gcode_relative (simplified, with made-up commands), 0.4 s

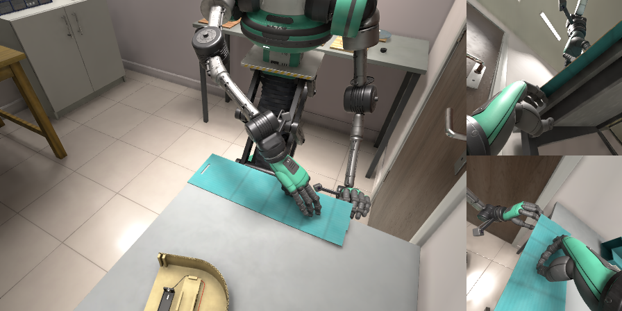R 516 191 816, -4 -7 -100, 17 98 -7, 36, tips 20 43 123, 21 53 123, 4 135 117, -14 121 116, -31 111 98. L 487 350 757, 100 3 -1, -1 1 -100, 34, tips 15 -22 124, 21 -72 125, 4 -71 125, -12 -72 122, -27 -74 109. Base. Camera 1034 248 1405, -68 -29 -67, -40 92 1

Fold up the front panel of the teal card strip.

T1 G91 G1 X0.3 Y0.4 Z0.2 A-0.6 B0.0 C0.0 S22.4
T1 M100 (thumb) 0.9 -8.1 3.4
T1 M100 (middle) 1.0 0.7 -0.4
T2 G91 G1 X0.4 Y-1.0 Z29.8 A-0.3 B-1.0 C0.0 S34.8
